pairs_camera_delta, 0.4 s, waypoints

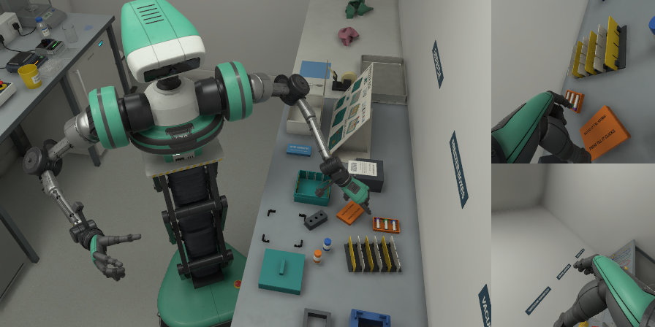R -311 233 1115, 98 -4 -21, -17 49 -85, 96, tips 15 -12 123, 21 106 124, 4 106 125, -13 107 122, -28 104 102. L 430 161 1610, 30 47 83, -71 -47 53, 61, tips 15 5 125, 15 -98 125, 6 -43 74, -10 -40 66, -22 -39 59. Base. Camera 1329, -4 -71 -70

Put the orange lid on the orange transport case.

R: position x=+0 y=+0 z=+0 | L: position x=-17 y=+28 z=+41 rotation rx=+0.0 ry=+0.7 rz=+0.7 grip=-6 thumb thumb_x=+0 thumb_y=-4 thumb_z=+0 index index_x=+0 index_y=+6 index_z=+0 middle middle_x=+0 middle_y=+0 middle_z=-1 ring ring_x=+0 ring_y=-1 ring_z=+0 little little_x=+1 little_y=+0 little_z=+0 | base forward=+0 left=+0 turn_left=+0.0
